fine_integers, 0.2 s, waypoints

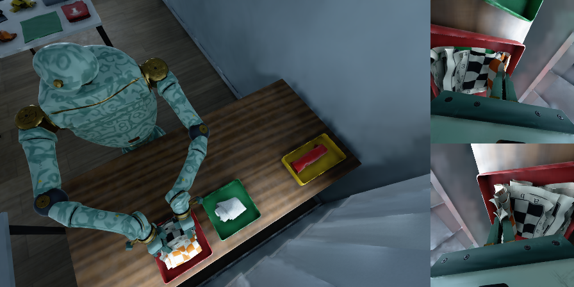R 713 -49 101, 56 17 -81, -81 -7 -58, 5. L 708 50 103, 59 -18 -78, 80 8 59, 3. Base. Camera 760 150 1005, -36 21 -91, 50 87 0
71267,-4863,10082,-19288,17029,-4360,544,70808,5002,10324,17624,17968,4043,347,0,0,0

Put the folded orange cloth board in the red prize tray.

70104,-4910,9154,-19679,17499,-3676,0,69593,5081,9305,18056,18545,3382,0,-2,-4,2
